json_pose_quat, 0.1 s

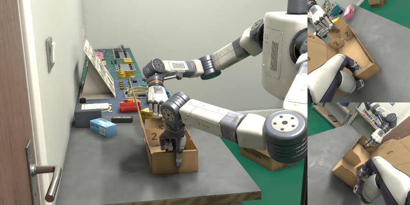R 486 -159 68, 4 14 -99, -9 99 14, 0, tips 18 39 104, 19 54 105, 6 44 67, -10 41 59, -21 40 54. L 472 149 38, 1 11 -99, 1 99 11, 5, tips 16 -34 124, 23 -54 123, 6 -53 123, -10 -43 53, -22 -42 50. Base. Camera 644 1303 582, -8 -95 -28, -100 9 -2
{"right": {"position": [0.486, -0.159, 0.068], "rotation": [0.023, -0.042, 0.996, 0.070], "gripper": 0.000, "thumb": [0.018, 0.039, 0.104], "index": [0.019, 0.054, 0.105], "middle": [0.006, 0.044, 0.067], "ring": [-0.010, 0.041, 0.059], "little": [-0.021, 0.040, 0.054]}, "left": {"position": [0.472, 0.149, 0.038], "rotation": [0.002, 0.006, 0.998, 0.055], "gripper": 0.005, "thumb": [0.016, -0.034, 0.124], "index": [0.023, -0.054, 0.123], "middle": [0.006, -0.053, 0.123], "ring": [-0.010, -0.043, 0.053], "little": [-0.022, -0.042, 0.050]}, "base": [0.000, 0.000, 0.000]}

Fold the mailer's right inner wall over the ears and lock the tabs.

{"right": {"position": [0.489, -0.156, 0.062], "rotation": [0.021, -0.041, 0.996, 0.070], "thumb": [0.018, 0.038, 0.104], "index": [0.019, 0.056, 0.105], "middle": [0.006, 0.043, 0.067], "ring": [-0.010, 0.041, 0.060], "little": [-0.022, 0.040, 0.054]}, "left": {"position": [0.470, 0.149, 0.026], "rotation": [-0.010, 0.006, 0.998, 0.054], "gripper": 0.000, "thumb": [0.017, -0.055, 0.117], "index": [0.022, -0.052, 0.122], "middle": [0.006, -0.050, 0.122], "ring": [-0.010, -0.043, 0.056], "little": [-0.022, -0.042, 0.051]}}
